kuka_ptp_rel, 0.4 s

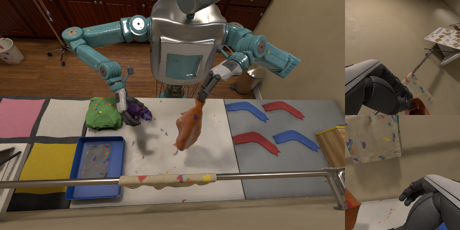R joints 67 79 -57 130 61 -42 96, 494 -222 288, 23 73 -64, 95 -30 0, 60, tips 15 9 124, 21 84 125, 4 85 125. L joints 108 33 -65 106 63 -51 41, 536 -9 508, 46 -45 -76, -54 54 -65, 0, tips 13 -37 125, 21 -49 125, 6 -49 126. Torso joints 300. Base. Camera 799 -144 905, -45 9 -89, 3 100 9

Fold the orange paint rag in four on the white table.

R: GRIP(60.1)
